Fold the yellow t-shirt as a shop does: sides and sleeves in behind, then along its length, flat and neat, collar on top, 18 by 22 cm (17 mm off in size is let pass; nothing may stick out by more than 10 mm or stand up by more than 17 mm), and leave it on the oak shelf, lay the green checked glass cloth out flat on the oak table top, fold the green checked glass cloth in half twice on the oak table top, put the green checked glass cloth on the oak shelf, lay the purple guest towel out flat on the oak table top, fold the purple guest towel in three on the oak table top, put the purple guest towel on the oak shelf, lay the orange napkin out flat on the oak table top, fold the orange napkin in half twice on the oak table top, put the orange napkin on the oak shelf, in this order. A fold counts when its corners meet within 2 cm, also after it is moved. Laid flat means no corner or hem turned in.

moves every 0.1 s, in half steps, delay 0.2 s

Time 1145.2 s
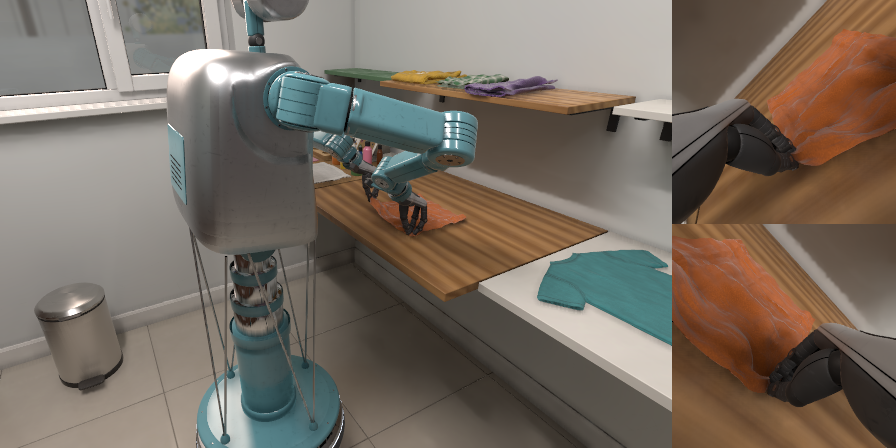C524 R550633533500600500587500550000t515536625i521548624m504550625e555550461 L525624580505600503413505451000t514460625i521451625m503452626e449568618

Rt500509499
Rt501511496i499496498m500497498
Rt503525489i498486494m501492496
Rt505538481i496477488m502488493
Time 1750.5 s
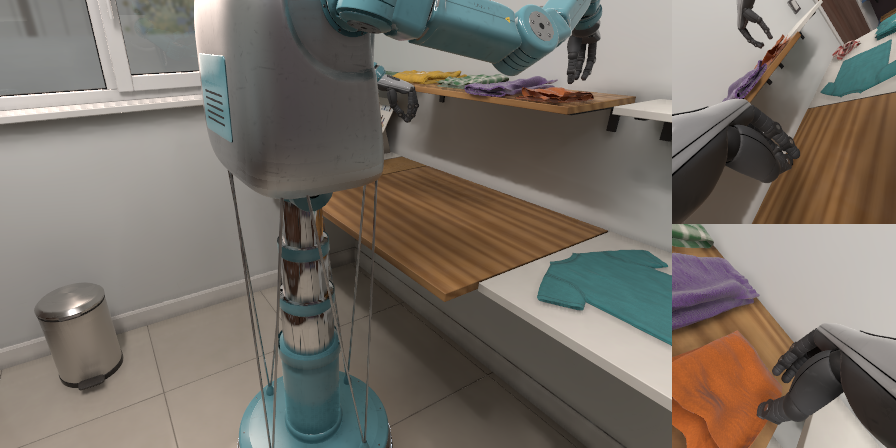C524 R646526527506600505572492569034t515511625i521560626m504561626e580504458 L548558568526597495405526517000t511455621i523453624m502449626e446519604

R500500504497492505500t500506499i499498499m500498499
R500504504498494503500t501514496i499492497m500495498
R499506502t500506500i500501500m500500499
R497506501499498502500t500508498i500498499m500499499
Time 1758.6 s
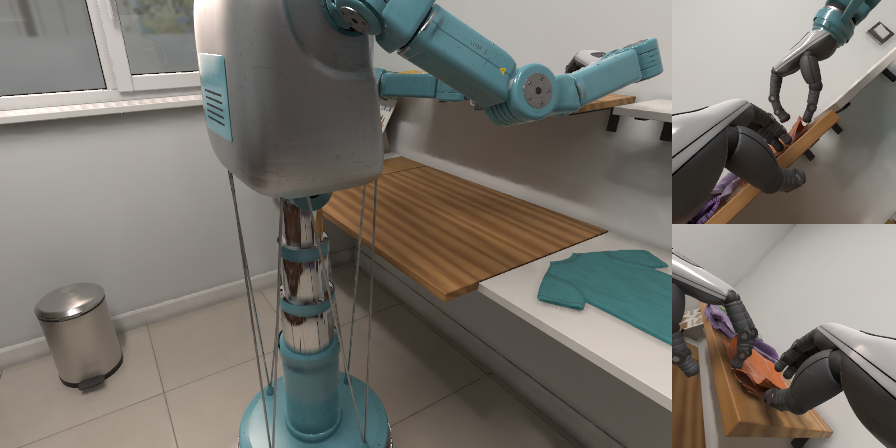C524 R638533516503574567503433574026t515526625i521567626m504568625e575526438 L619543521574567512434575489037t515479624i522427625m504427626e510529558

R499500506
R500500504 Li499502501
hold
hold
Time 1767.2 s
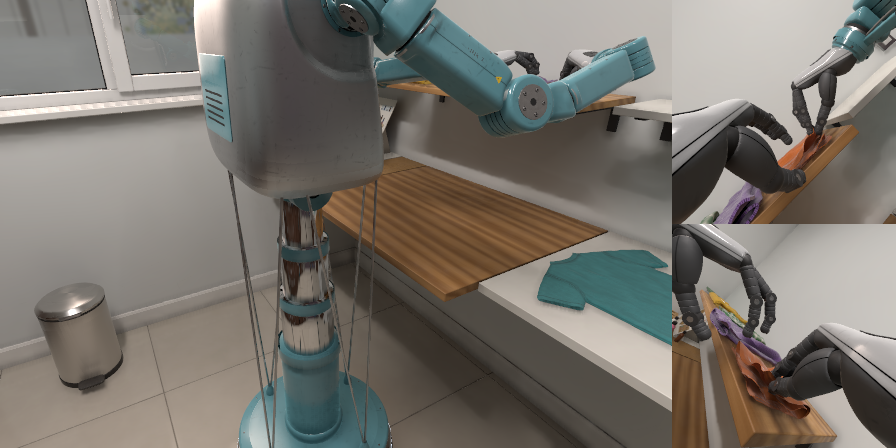C524 R633533516503574567503433574000t515539626i522551626m504551626e573530436 L610532522571569512432572488049t515479625i522428625m504402626e509524567

hold
hold
hold
Lt500513500i499487500m500513500
L502500501t500514500i499486500m500512500
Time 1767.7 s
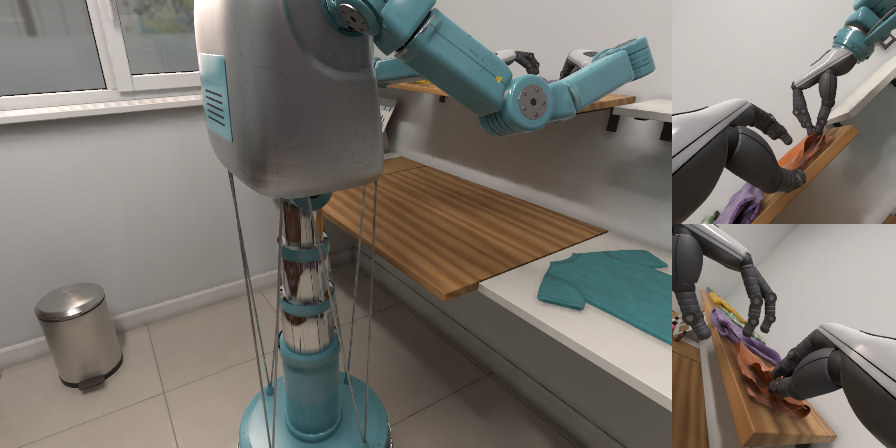C524 R633533516503574567503433574000t515539626i522551626m504551626e573530436 L610532522571569512432572488049t515479625i522428625m504402626e509524567

L504500505499500502500
L505498507
R498500499 L507498508501500503500
L508498509501500503500
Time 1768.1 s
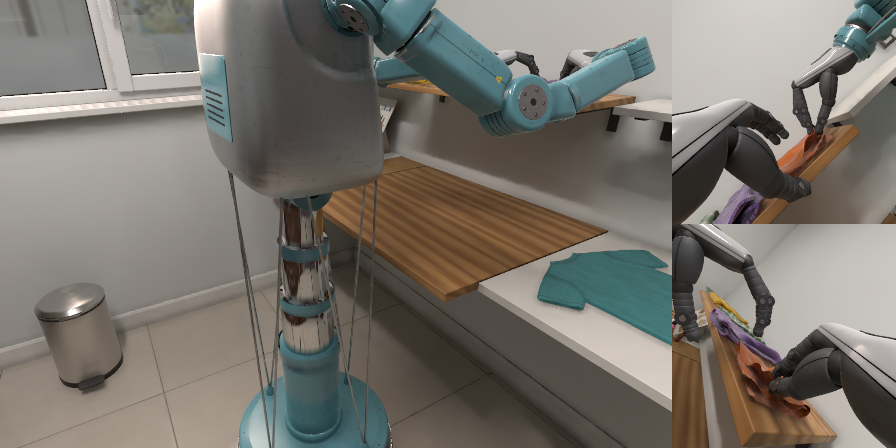C524 R633533516503574567503433574000t515539626i522551626m504551626e573530436 L611532522570570512431571488063t515492625i521414625m504413626e509524567

L508496509
L507496511499500502500
L507498511498500503500e505486507
R498500499 L508498509500500504500
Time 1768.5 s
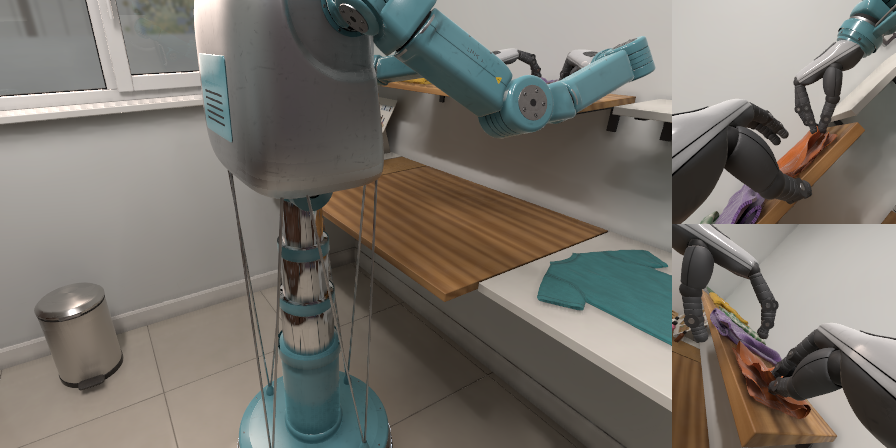C524 R633533515503574567503433574000t515539626i522551626m504551626e573530436 L612532524569571512430570488064t515493625i521414625m504413626e510523567

L510498510
L510500510499500502500
L510504510498500503500
R497500501 L511506509500500504500
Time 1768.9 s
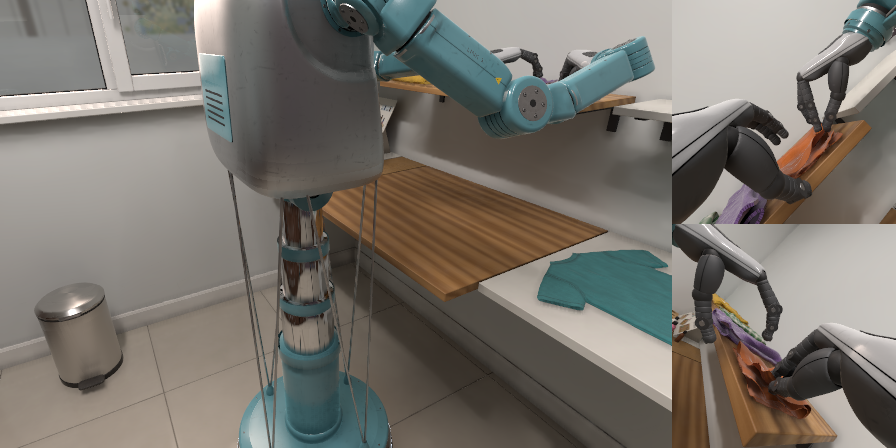C524 R633533515503574567503433574000t515539626i522551626m504551626e573531435 L614531526568573512428569488064t515493625i521414625m504413626e510521568

L512506507500500504500
L512506507500500504500
R498500499 L512508507500500504500
L512508507
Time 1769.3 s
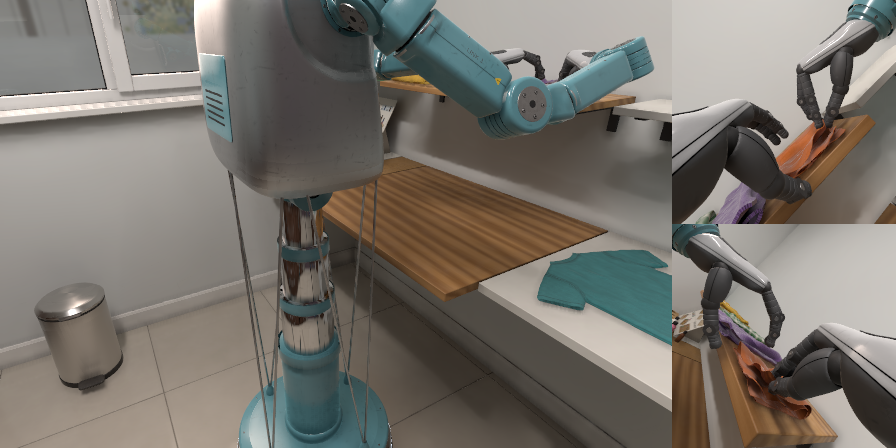C524 R633533515503574567503433574000t515539626i522551626m504551626e572531435 L616533528565575511426566487064t515493625i521414625m504413626e511520568

R500502500 L509510505499500502500
R500502500 L504512505499500502500
L502514504
R498502499 L502516501
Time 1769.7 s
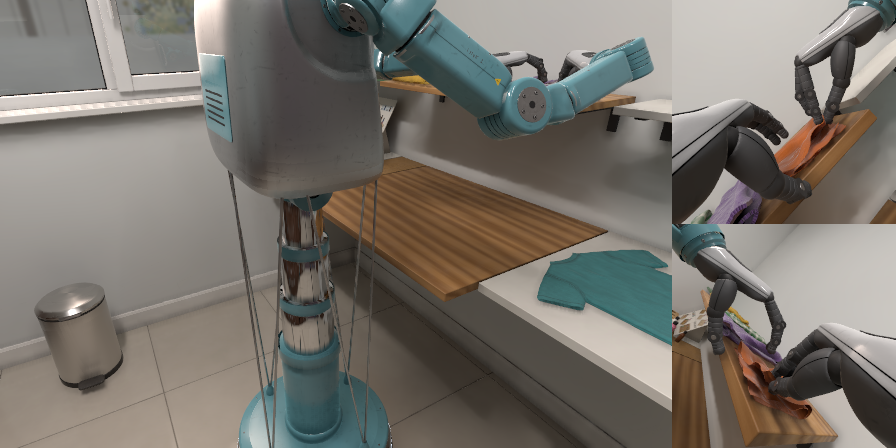C524 R632533515503574567503433574000t515539626i522551626m504551626e572531435 L619535530564576511425565487064t515493625i521414625m504413626e512519567

L500514500
L500512500
L502508501
L500504500
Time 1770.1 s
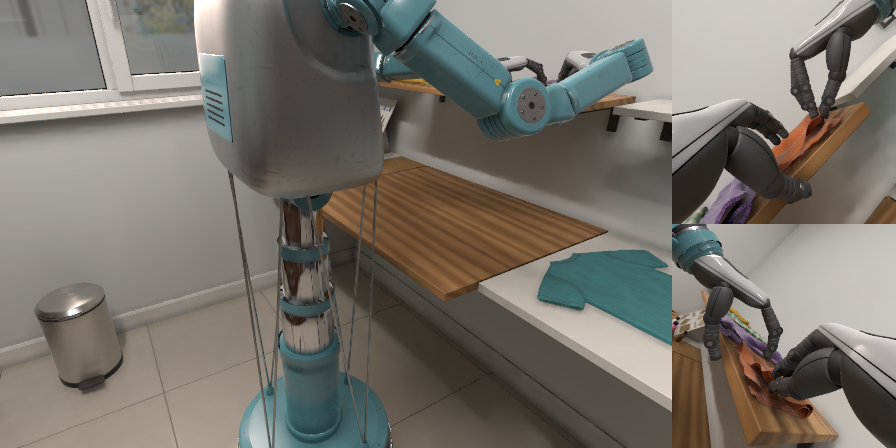C524 R632533515503574567503433574000t515539626i522551626m504551626e572531435 L619537530564576511425565487064t515493625i521414625m504413626e512520567

L500502500
hold
hold
hold
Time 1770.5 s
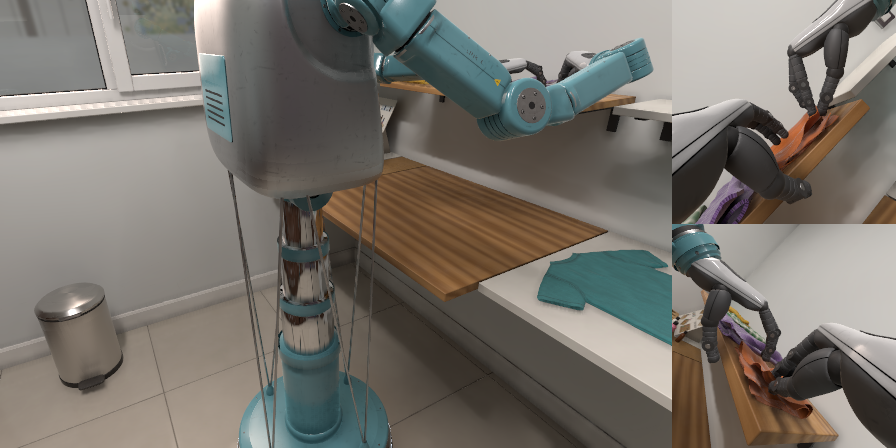C524 R632533515503574567503433574000t515539626i522551626m504551626e572531435 L619539530564576511425565487064t515493625i521414625m504413626e511521566

hold
L500502500
L500506500
L500510500
L500512500
L500514500
L500516500
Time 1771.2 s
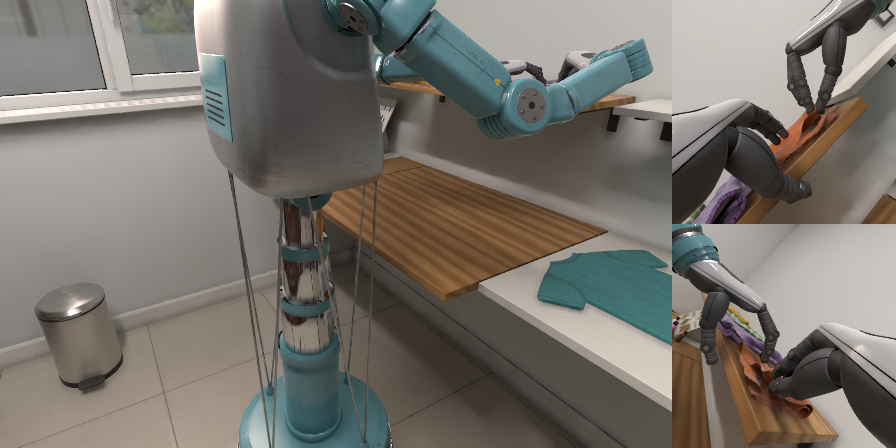C524 R632533515503574567503433574000t515539626i522551626m504551626e572531435 L619540530564576511425565487064t515493625i521414625m504413626e511521566

L500516500
L500514500
L500512500
L500508500e502496501
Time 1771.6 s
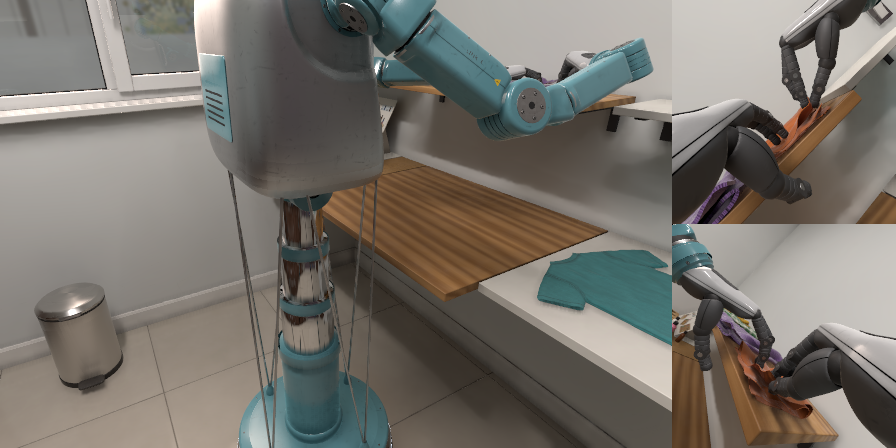C524 R632533515503574567503433574000t515539626i522551626m504551626e572531435 L619543530564576511425565487064t515493625i521414625m504413626e511523565

hold
L500504500
hold
hold
